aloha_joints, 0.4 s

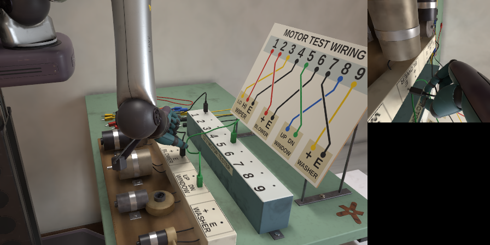R joints 47 67 -22 96 -110 -84 -52, 378 -261 97, 76 12 -64, -15 99 0, 1, tips 16 36 123, 16 59 124, 7 45 63, -10 44 55, -22 42 51. Torso joints 799. Base. Camera 148 -930 489, 30 85 -43, 94 -33 0
[0.825, 1.164, -0.385, 1.671, -1.916, -1.473, -0.901, 0.01, 0.016, 0.036, 0.123, 0.016, 0.059, 0.124, 0.007, 0.045, 0.063, -0.010, 0.044, 0.055, -0.022, 0.042, 0.051, 0.799, 0.000, 0.000, 0.000]

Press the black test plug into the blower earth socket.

[0.822, 1.156, -0.386, 1.677, -1.918, -1.474, -0.899, 0.05, 0.015, 0.033, 0.124, 0.016, 0.060, 0.125, 0.007, 0.044, 0.068, -0.010, 0.041, 0.062, -0.021, 0.040, 0.057, 0.799, 0.000, 0.000, 0.000]
